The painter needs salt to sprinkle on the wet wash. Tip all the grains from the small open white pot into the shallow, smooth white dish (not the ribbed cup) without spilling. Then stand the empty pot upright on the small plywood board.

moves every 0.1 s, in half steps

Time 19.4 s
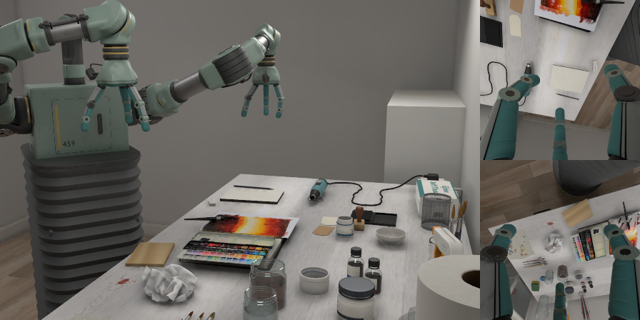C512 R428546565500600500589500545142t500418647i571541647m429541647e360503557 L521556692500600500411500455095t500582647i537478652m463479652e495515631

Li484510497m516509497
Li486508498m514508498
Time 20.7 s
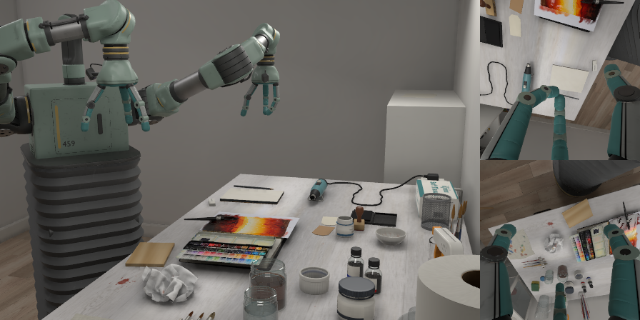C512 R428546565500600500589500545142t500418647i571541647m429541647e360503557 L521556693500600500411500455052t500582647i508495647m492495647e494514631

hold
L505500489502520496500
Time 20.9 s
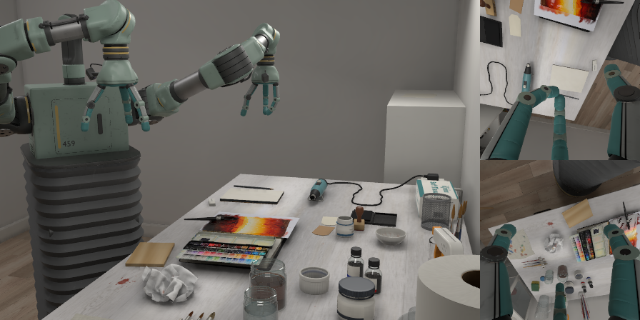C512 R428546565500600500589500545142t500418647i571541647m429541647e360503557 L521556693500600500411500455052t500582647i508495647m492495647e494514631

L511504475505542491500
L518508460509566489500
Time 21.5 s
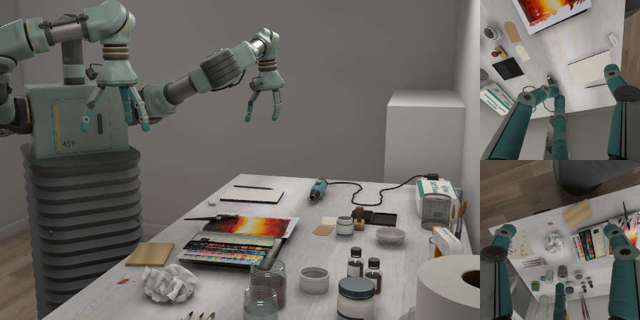C512 R428546565500600500589500545142t500418647i571541647m429541647e360503557 L527559681512599507402510518052t500582647i508495647m492495647e487517620

L520524442523586492500e449526439
L520526440523586494500
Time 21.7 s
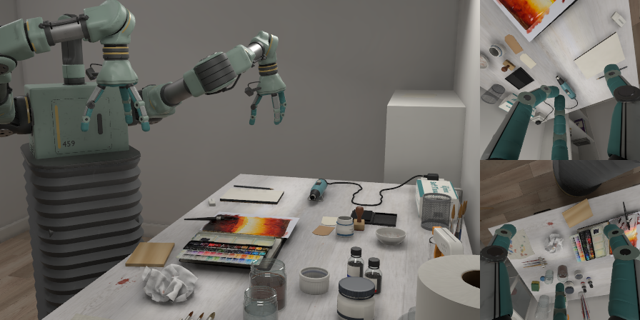C512 R428546565500600500589500545142t500418647i571541647m429541647e360503557 L529562676516598511410510543052t500582647i508495647m492495647e483519615

L520528438525586493500
L521530435528586495500
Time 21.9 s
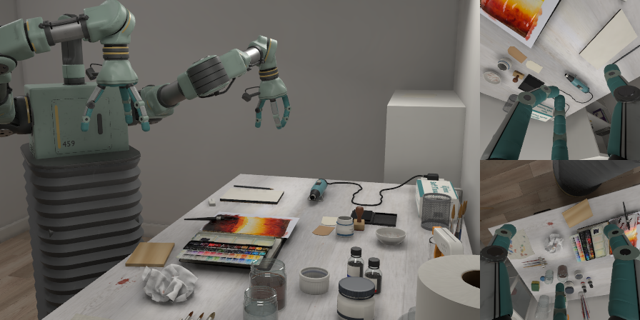C512 R428546565500600500589500545142t500418647i571541647m429541647e360503557 L531564670521597513425507566052t500582647i508495647m492495647e478521610

L521534435530584497500
L521536435532582499500
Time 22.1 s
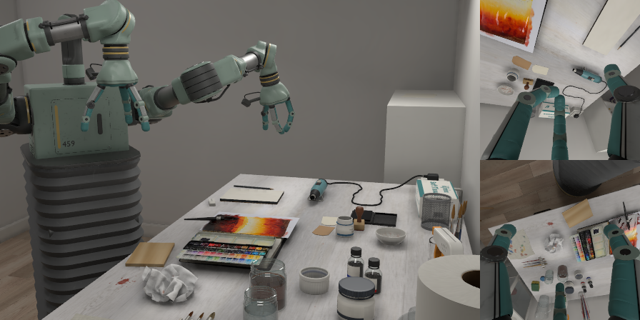C512 R428546565500600500589500545142t500418647i571541647m429541647e360503557 L533568665526595516444501583052t500582647i508495647m492495647e474525605

L522538437534582498500
L522540437536582500500
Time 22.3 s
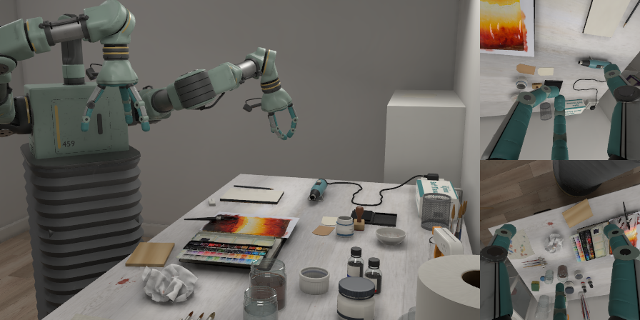C512 R428546565500600500589500545142t500418647i571541647m429541647e360503557 L535571659530593519466492594052t500582647i508495647m492495647e470529601

L520542438538580500500
L520542438540580502500e450558465
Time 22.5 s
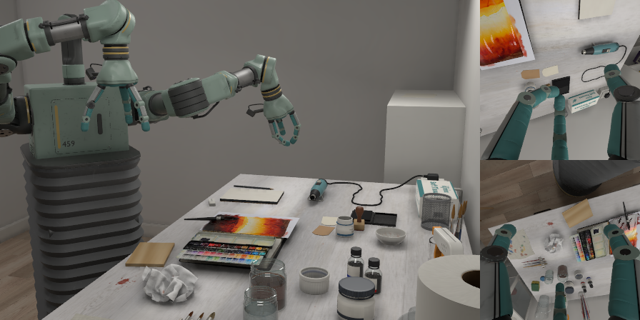C512 R428546565500600500589500545142t500418647i571541647m429541647e360503557 L538575654535591522489481597052t500582647i508495647m492495647e466534598

L520542438543578504500
L520544440545578505500
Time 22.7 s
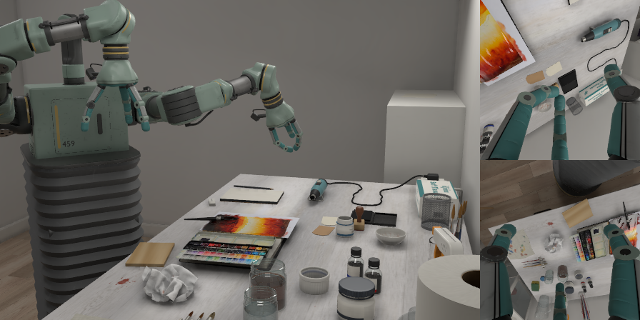C512 R428546565500600500589500545142t500418647i571541647m429541647e360503557 L540579649539589525512468594052t500582647i508495647m492495647e462539595

L520546442547576507500
L520546444547576507500
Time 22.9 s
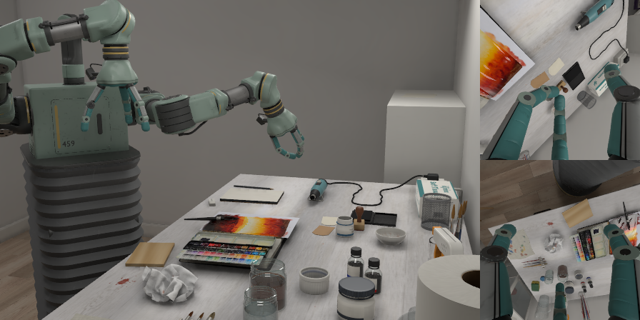C512 R428546565500600500589500545142t500418647i571541647m429541647e360503557 L542583644543586528533456583052t500582647i508495647m492495647e458544593

L520546446549574509500
L519548448551572509500
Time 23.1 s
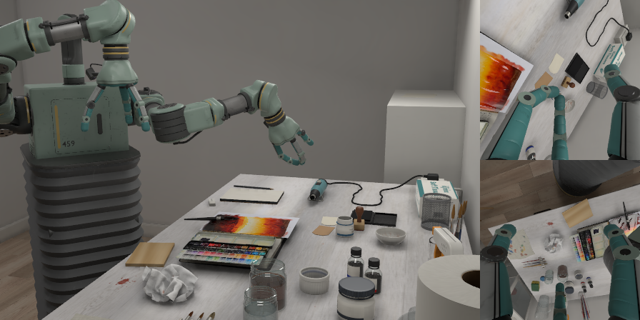C512 R428546565500600500589500545142t500418647i571541647m429541647e360503557 L544587639547583530552446566052t500582647i508495647m492495647e455550592

L519548450553570510500e465560492
L519546452555568510500
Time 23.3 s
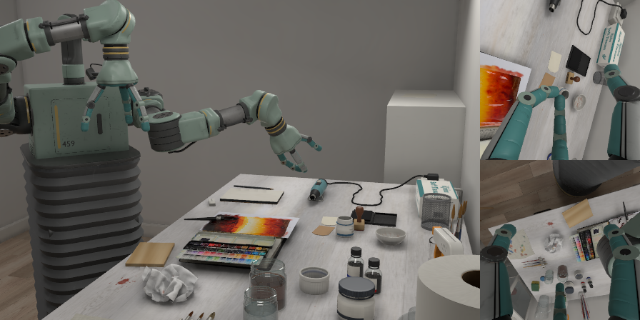C512 R428546565500600500589500545142t500418647i571541647m429541647e360503557 L546592634551579533565439545052t500582647i508495647m492495647e451555591

L519544456556568512500
L520546460558566514500
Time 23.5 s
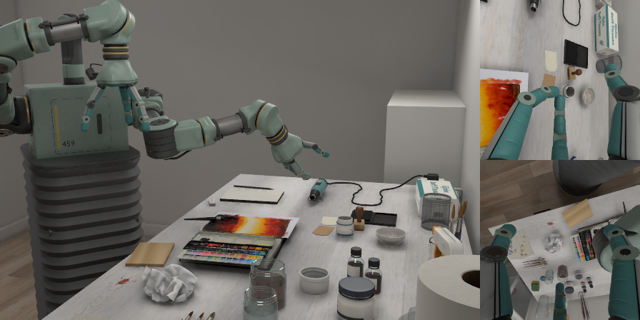C512 R428546565500600500589500545142t500418647i571541647m429541647e360503557 L548596631555575535574436520052t500582647i508495647m492495647e449560591

L518546464560564516500
L519546466562562516500
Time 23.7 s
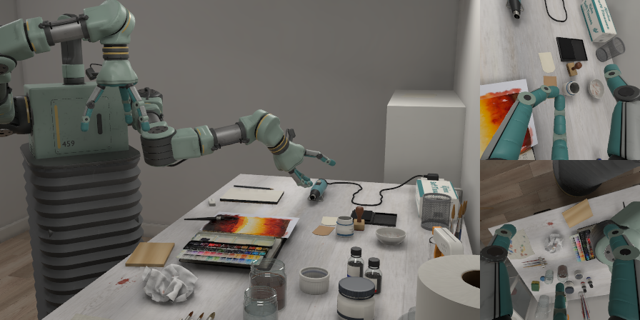C512 R428546565500600500589500545142t500418647i571541647m429541647e360503557 L550600627559572538579439493052t500582647i508495647m492495647e447564591

L517542470562562518500
L518540476564560517500
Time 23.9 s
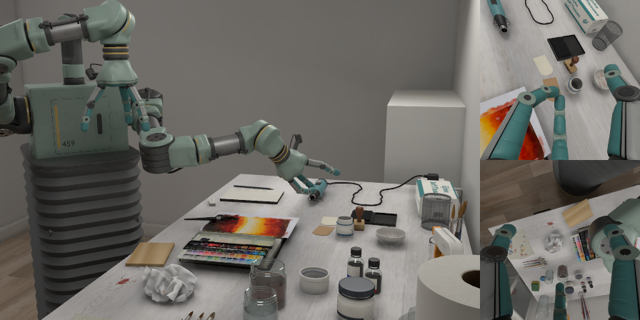C512 R428546565500600500589500545142t500418647i571541647m429541647e360503557 L552604625562567540578447468052t500582647i508495647m492495647e446569591

L518540480564558519500
L519540486566556519500
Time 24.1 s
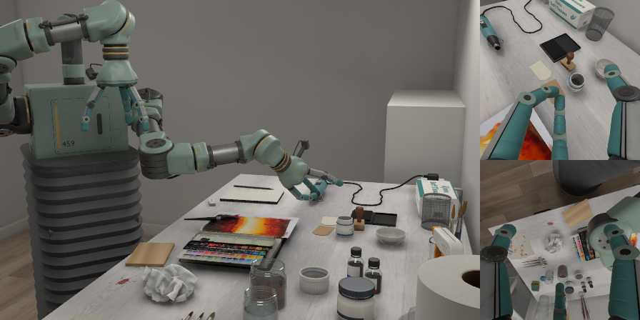C512 R428546565500600500589500545142t500418647i571541647m429541647e360503557 L554607623565563542573460445052t500582647i508495647m492495647e445573592

L517536490566552519500
L516532496564548519500e499538512
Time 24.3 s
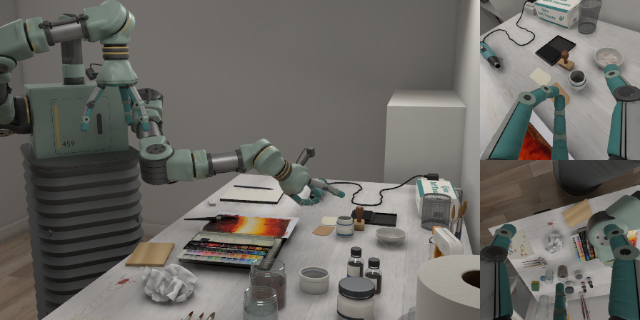C512 R428546565500600500589500545142t500418647i571541647m429541647e360503557 L555611622568559543565477428052t500582647i508495647m492495647e445577593

L512526499560542518500e499530510
L510520503550534515500
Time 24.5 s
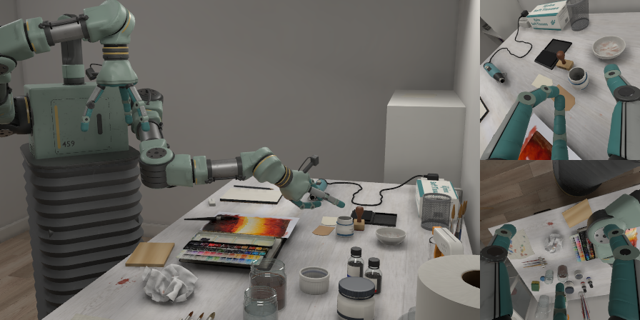C512 R428546565500600500589500545142t500418647i571541647m429541647e360503557 L557613622571555545556494418052t500582647i508495647m492495647e444580594

L507512505537524510500
L502506504521514506500
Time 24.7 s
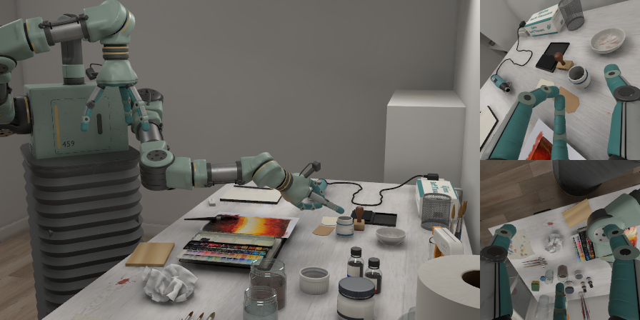C512 R428546565500600500589500545142t500418647i571541647m429541647e360503557 L558614622572552546550505414052t500582647i508495647m492495647e444581595

L500502504
hold
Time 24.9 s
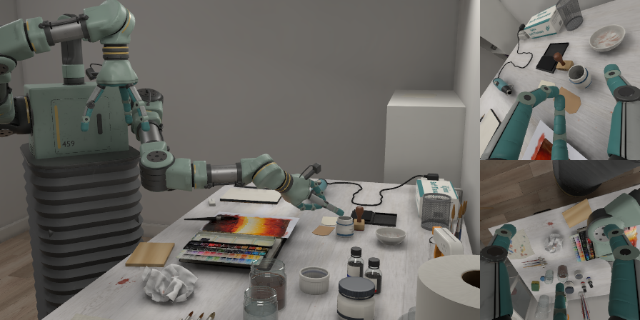C512 R428546565500600500589500545142t500418647i571541647m429541647e360503557 L558615622573551546549508413052t500582647i508495647m492495647e444582595

L498496502500500500500
hold
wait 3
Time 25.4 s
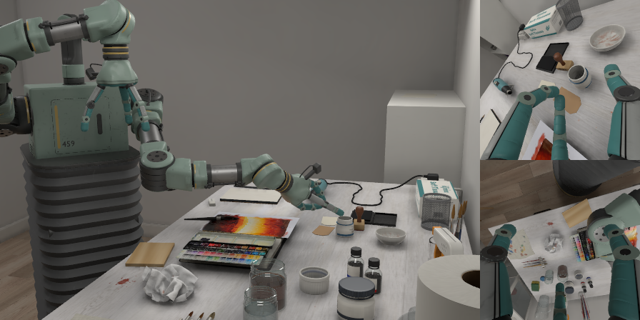C512 R428546565500600500589500545142t500418647i571541647m429541647e360503557 L558615622573551546549508413052t500582647i508495647m492495647e444582595

hold
L498496502
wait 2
L507512507
L515528512
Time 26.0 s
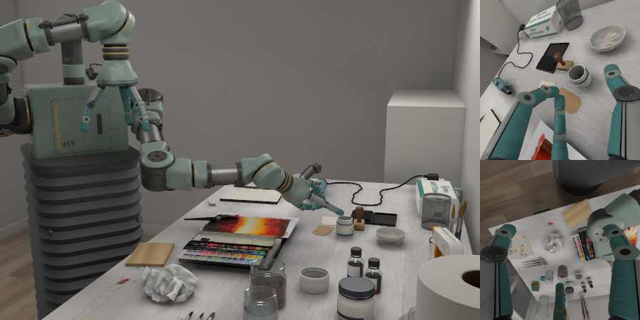C512 R428546565500600500589500545142t500418647i571541647m429541647e360503557 L558615622573551546549508413052t500582647i508495647m492495647e445582595

L524546520
L530552519
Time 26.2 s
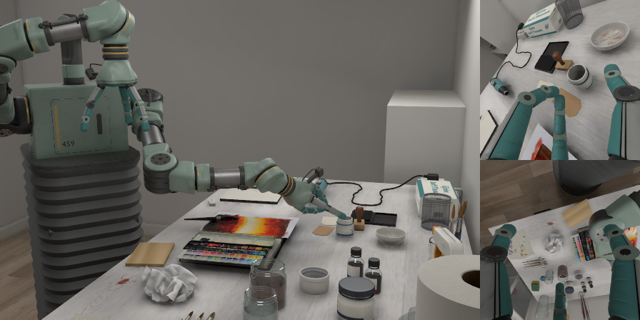C512 R428546565500600500589500545142t500418647i571541647m429541647e360503557 L560619624573551546549508413052t500582647i508495647m492495647e447585597

L534550521
L536544518
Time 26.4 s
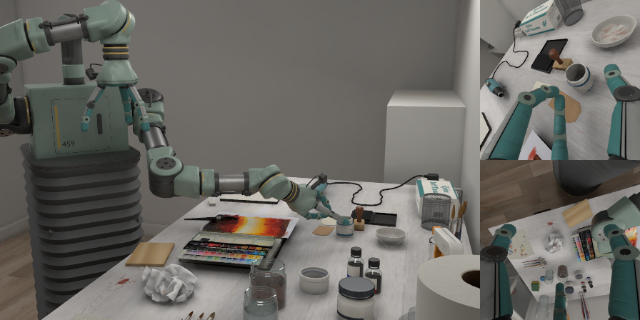C512 R428546565500600500589500545142t500418647i571541647m429541647e360503557 L563624626573551546549508413052t500582647i508495647m492495647e450588599

L534534517
L530526515
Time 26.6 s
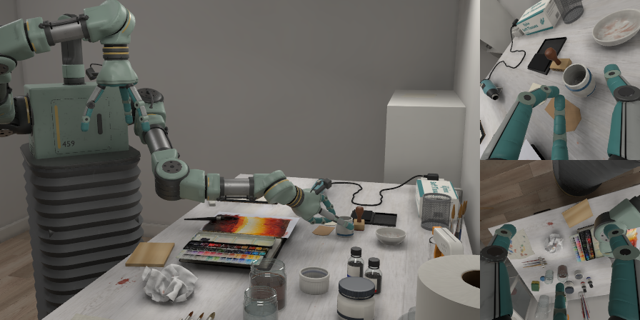C512 R428546565500600500589500545142t500418647i571541647m429541647e360503557 L567627627573551546549508413052t500582647i508495647m492495647e454590602

L523518510
L517510506
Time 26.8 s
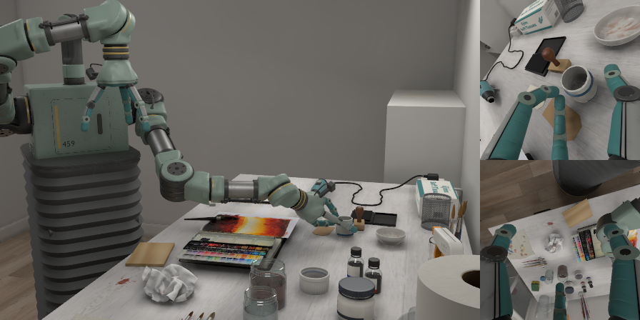C512 R428546565500600500589500545142t500418647i571541647m429541647e360503557 L569630628573551546549508413052t500582647i508495647m492495647e456591603

L508504503
hold
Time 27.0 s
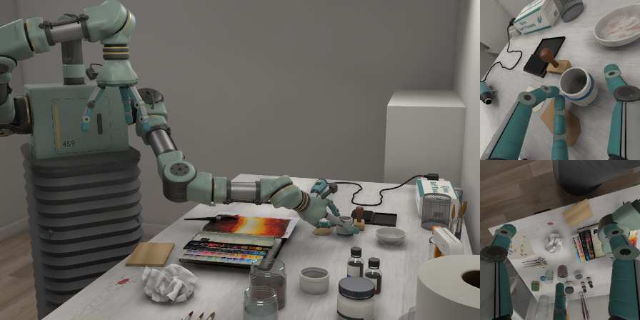C512 R428546565500600500589500545142t500418647i571541647m429541647e360503557 L570631628573551546549508413052t500582647i508495647m492495647e457592604

hold
hold
Lt500491501
